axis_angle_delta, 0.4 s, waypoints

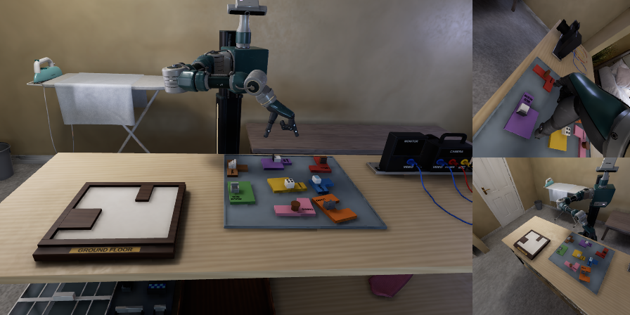R 579 -92 139, 8 1 -100, 38 92 5, 72, tips 15 -12 123, 15 106 124, 6 44 74, -10 41 66, -21 39 60. Base. Camera 1378 -687 531, -79 40 -45, 43 90 4

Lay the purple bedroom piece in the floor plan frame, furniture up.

position: -1.4 0.3 0.4; rotation: -0.16 0.97 0.19 4.7; gripper: 7.2; thumb: 0.0 0.0 0.0; index: 0.0 0.0 0.0; middle: 0.0 0.0 0.0; ring: 0.0 0.0 0.0; little: 0.0 0.0 0.0
